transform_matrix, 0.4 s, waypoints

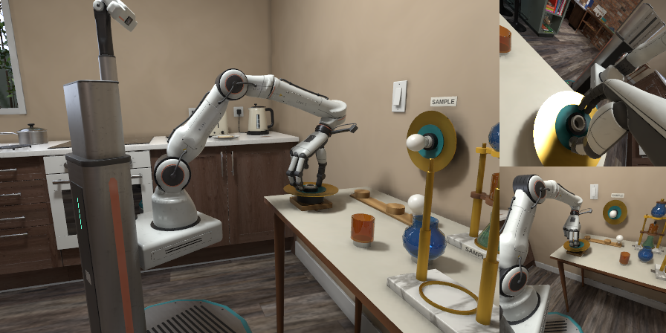R 475 -260 81, 0 1 -100, -97 24 1, 69, tips 20 19 176, 32 110 177, 9 110 177, -14 57 85, -32 59 77. Base. Camera -427 -929 366, 66 73 -19, 74 -68 -3
matrix: -0.244 -0.970 -0.005 0.475 -0.970 0.244 0.007 -0.260 -0.006 0.007 -1.000 0.081; gripper: 0.069; thumb: 0.020 0.019 0.176; index: 0.032 0.110 0.177; middle: 0.009 0.110 0.177; ring: -0.014 0.057 0.085; little: -0.032 0.059 0.077
base: 0.000 0.000 0.000

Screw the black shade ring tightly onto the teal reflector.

matrix: 0.475 -0.880 -0.010 0.475 -0.880 -0.474 -0.015 -0.261 0.009 0.015 -1.000 0.079; gripper: 0.079; thumb: 0.022 0.018 0.177; index: 0.034 0.123 0.177; middle: 0.009 0.114 0.178; ring: -0.014 0.057 0.090; little: -0.030 0.055 0.083
base: 0.000 0.000 0.001
